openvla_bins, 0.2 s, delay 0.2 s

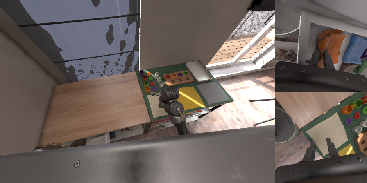R 164 81 727, -6 32 94, 9 -94 33, 33. L -285 555 794, -30 57 76, -92 3 -39, 14. Base. Head -6 57. Camera 1588, 0 -54 -84

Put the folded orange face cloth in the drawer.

128 128 128 128 128 128 76 128 128 127 131 136 123 61 128 128 128 128 128
